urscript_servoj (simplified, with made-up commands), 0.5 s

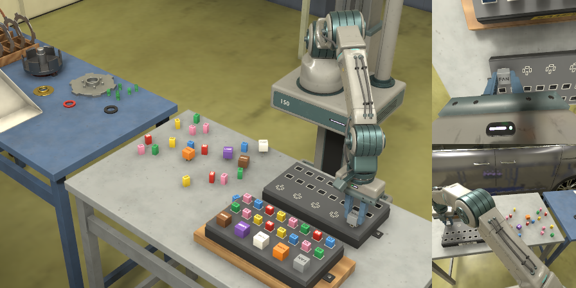R joints -35 56 6 61 -5 63 42, 585 409 70, 0 1 -100, -3 -100 -1, 26. Torso joints 426. Camera 1736 888 1107, -64 -51 -57, -62 78 0
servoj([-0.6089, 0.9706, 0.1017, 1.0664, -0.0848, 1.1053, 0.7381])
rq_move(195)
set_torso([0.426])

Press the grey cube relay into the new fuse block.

servoj([-0.6101, 0.9974, 0.1000, 1.0622, -0.0855, 1.0861, 0.7382])
rq_move(255)
